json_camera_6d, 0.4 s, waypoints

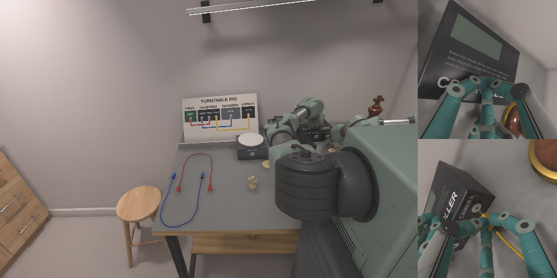R 612 -1 1019, 14 19 97, 3 98 -20, 4, tips 0 -6 143, 11 4 145, -11 5 145. L 556 -72 1064, 50 28 82, 37 -93 10, 0, tips 0 5 147, 5 -3 147, -5 -3 147. Base. Camera 629, -10 -85 -51
{"right": {"position": [0.612, -0.001, 1.019], "rotation": [0.990, -0.054, -0.131, 0.027, 0.980, -0.200], "gripper": 0.004, "thumb": [0.000, -0.006, 0.143], "index": [0.011, 0.004, 0.145], "middle": [-0.011, 0.005, 0.145]}, "left": {"position": [0.556, -0.072, 1.064], "rotation": [-0.784, -0.251, 0.567, 0.366, -0.926, 0.096], "gripper": 0.000, "thumb": [0.000, 0.005, 0.147], "index": [0.005, -0.003, 0.147], "middle": [-0.005, -0.003, 0.147]}, "base": [0.000, 0.000, 0.000]}

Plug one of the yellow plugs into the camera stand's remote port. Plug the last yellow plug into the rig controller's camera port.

{"right": {"position": [0.613, -0.005, 1.023], "rotation": [0.990, -0.054, -0.131, 0.026, 0.979, -0.201], "gripper": 0.017, "thumb": [0.000, -0.006, 0.143], "index": [-0.022, -0.003, 0.121], "middle": [0.022, -0.002, 0.121]}, "left": {"position": [0.557, -0.067, 1.067], "rotation": [-0.785, -0.250, 0.567, 0.368, -0.924, 0.102], "gripper": 0.033, "thumb": [0.000, -0.019, 0.131], "index": [-0.024, 0.013, 0.122], "middle": [0.024, 0.014, 0.121]}, "base": [0.000, 0.000, 0.000]}
